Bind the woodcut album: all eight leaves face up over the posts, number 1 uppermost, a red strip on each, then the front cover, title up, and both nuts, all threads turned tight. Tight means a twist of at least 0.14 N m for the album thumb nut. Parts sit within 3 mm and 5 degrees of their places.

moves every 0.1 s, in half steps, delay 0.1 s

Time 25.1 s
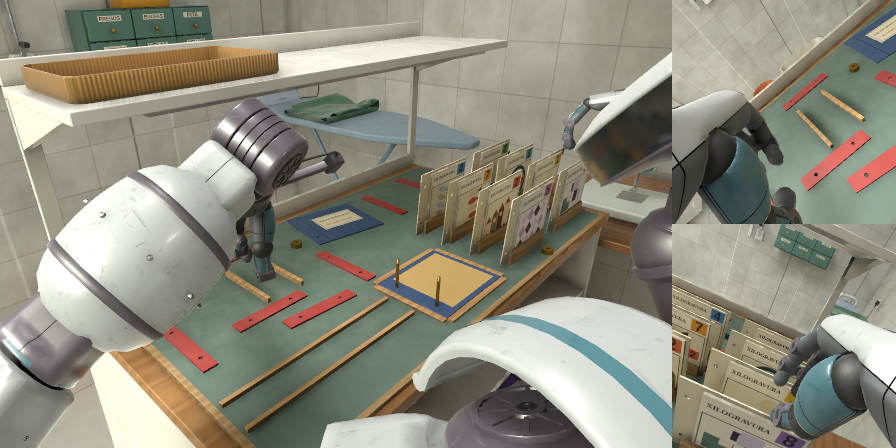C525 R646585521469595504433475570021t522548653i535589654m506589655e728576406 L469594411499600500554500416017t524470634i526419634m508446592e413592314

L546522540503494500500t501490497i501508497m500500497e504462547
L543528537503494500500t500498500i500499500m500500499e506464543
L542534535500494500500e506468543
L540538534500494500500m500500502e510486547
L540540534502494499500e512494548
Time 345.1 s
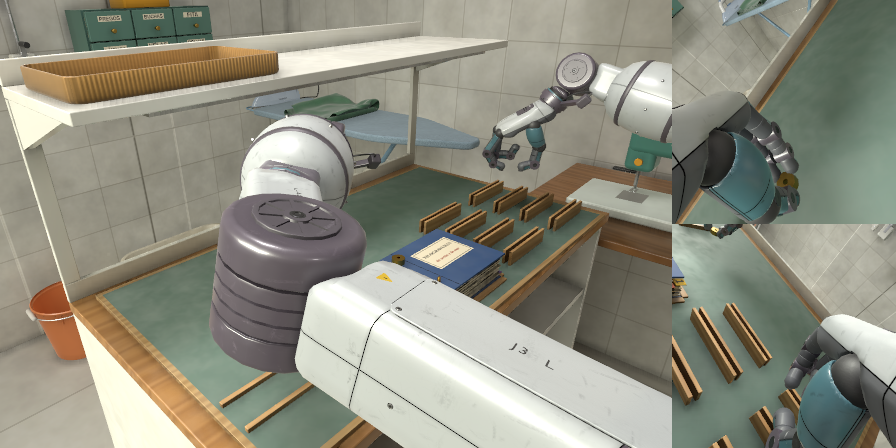C525 R608600527500600500404500527013t524534633i526582635m509554593e703568438 L498610473498600501514501401014t522461653i534427655m509426654e486549331

L580472425499492498500e478454445
L580472425497490497500e485460455
L580476425497490497500e489462460
L581478426499492498500e492462464
L580484425497492500500e496468471
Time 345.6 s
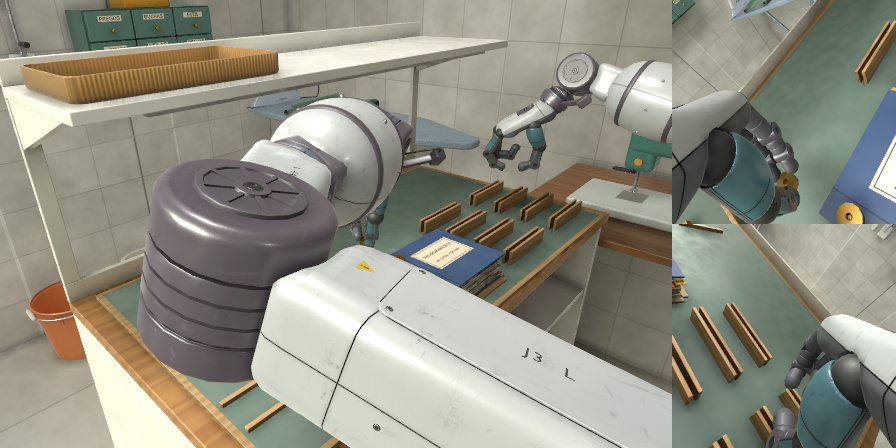C525 R608600527500600500404500527013t524534633i526582635m509554593e703567438 L519604453498600501523501403014t522461653i534427655m509426654e482538318

L581484426497492500500e499468474
L578488429499492498500e501472480
L574494433499492498500e504474486
L560504445497492500500e503484495
L544512462e504492502
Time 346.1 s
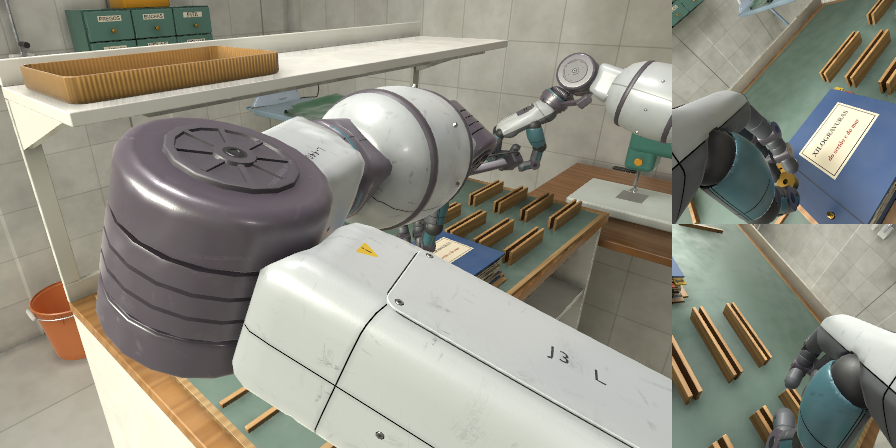C525 R608600527500600500404500527013t524534633i526582635m509554593e703568438 L537601435498600501529501404014t522461653i534427655m509426654e481532313

L527516479e501502504
L512518492e501502504
L502512499499498498500
hold
hold
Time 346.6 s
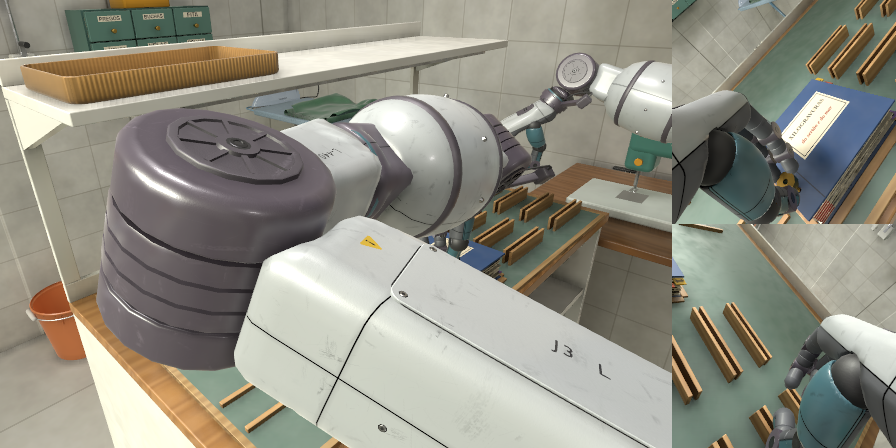C525 R608600527500600500404500527013t524534633i526582635m509554593e703568438 L544605429498600500532500405014t522461653i534427655m509426654e482531314

hold
L503500500
L504500499
L504506499
L502512499
L500514500
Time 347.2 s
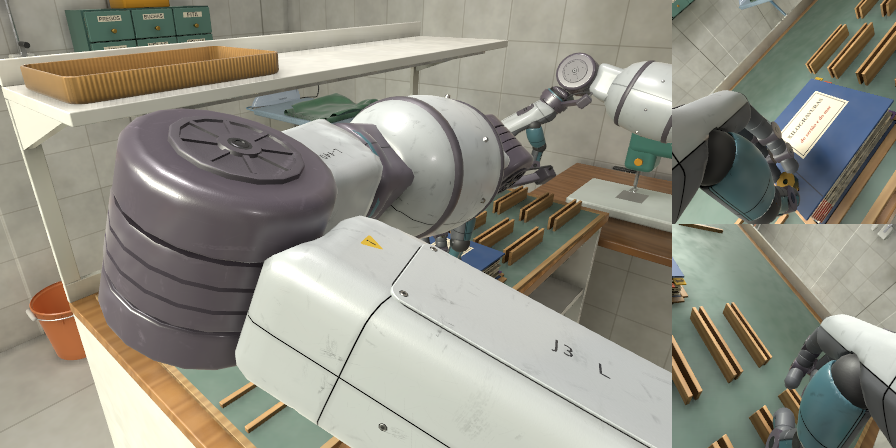C525 R608600527500600500404500527013t524534633i526582635m509554593e703568438 L544606429499600499532500405014t522461653i534427655m509426654e482532314

L500512500
L500510500
L500508500
L501506502
hold
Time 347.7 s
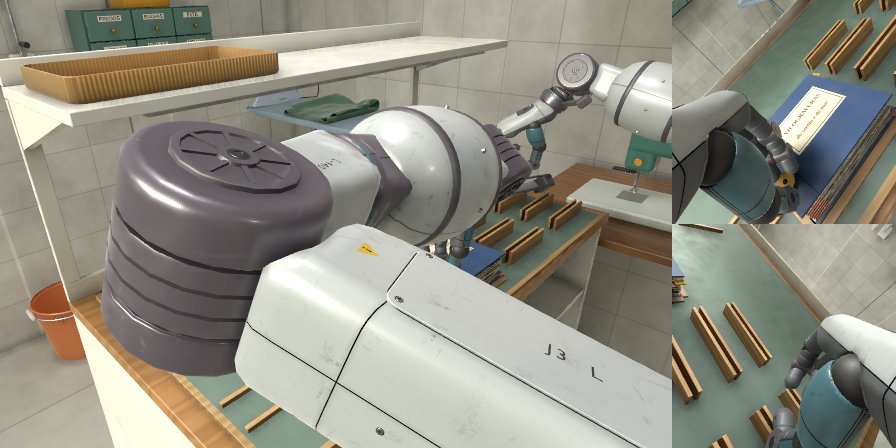C525 R608600527500600500404500527013t524534633i526582635m509554593e703568438 L544608429499600499532500405014t522461653i534427655m509426654e481533315

L503502500
L503502497
L500502497
hold
L499502498
L497502500
L497502503
L498502504
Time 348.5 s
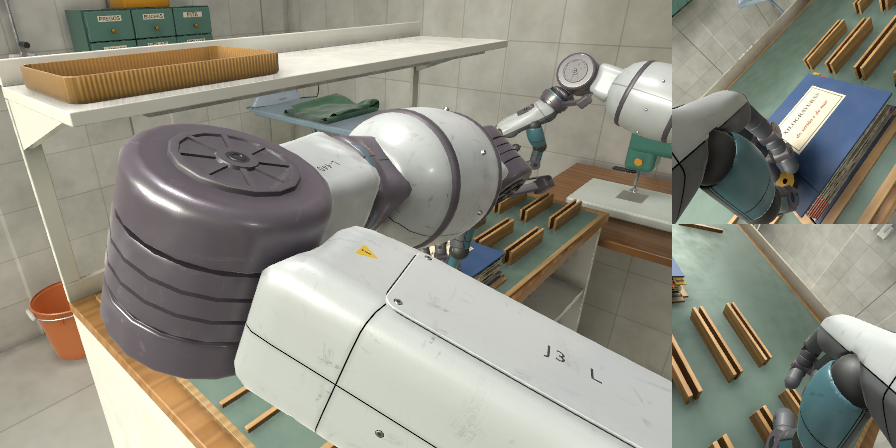C525 R608600527500600500404500527013t524534633i526582635m509554593e703568438 L544608429499600499532500405013t522460653i534427655m509426654e481533315

L500502503
L500502500
hold
L500502500
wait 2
L497502500500516500500t502485496i498508498m500505499
L497502500500534500500t502484495i498508497e487504476
L496502498500550500500e486500469
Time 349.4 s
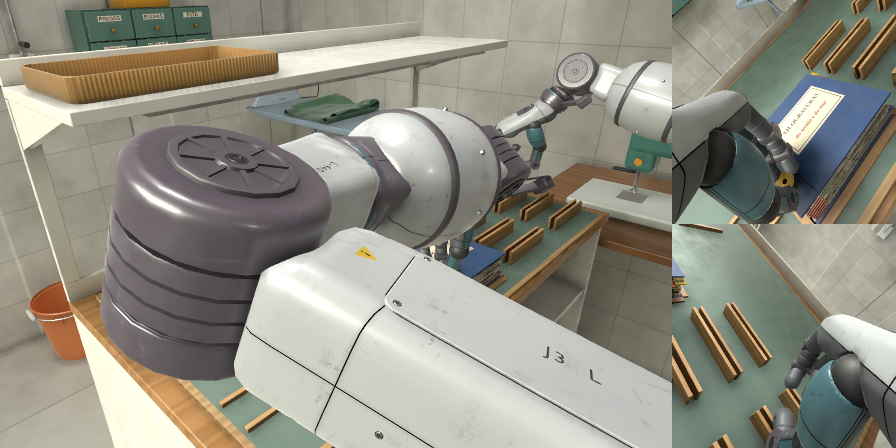C525 R608600527500600500404500527013t524534633i526582635m509554593e703568438 L544608429499600499525500403013t522460653i534427655m509426654e480534313

L497502500500562500500i498509497m499505498
L496504501499568498500
L496504501499570498500e481538485
L496502501499570498500e479568497
L496502501499568498500e478598508
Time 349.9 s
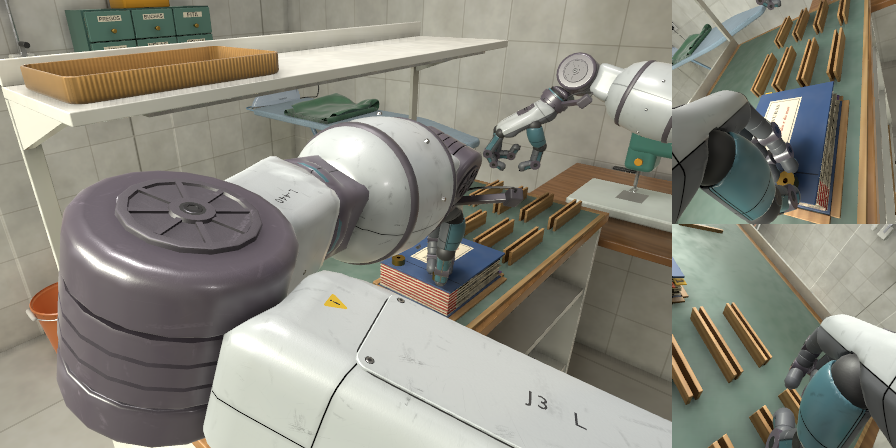C525 R608600527500600500404500527013t524534633i526582635m509554593e703568438 L544608429498600499474499403012t523459653i534426655m508426654e476539308

L494504502499570498500
L494504502499574498500t499486496
L495504504499576498500
L497504503499558498500
hold
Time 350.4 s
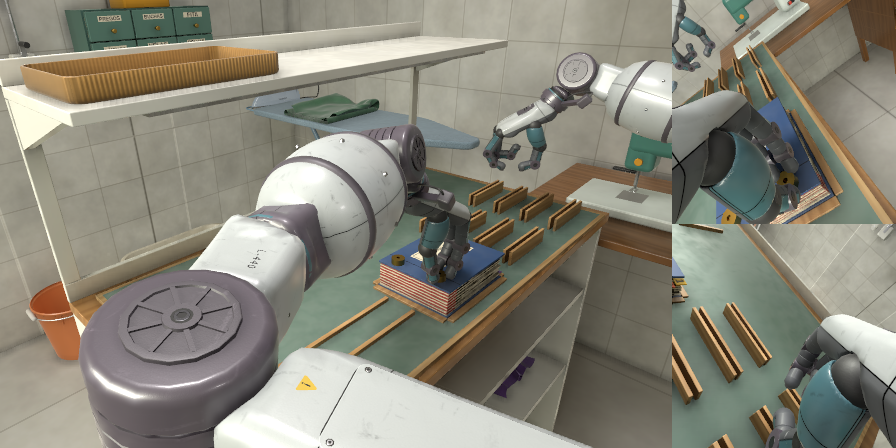C525 R608600527500600500404500527013t524534633i526582635m509554593e703568438 L544608429499600500417499444012t523460653i534427655m508427654e475561316

hold
hold
L500504503500498500500t499490497i499507498m500503499e499494496
L503504503500492500500t500497499i500502499m500501499e499492496
L503504503500478500500t501500500i500499500m500499500e494488484
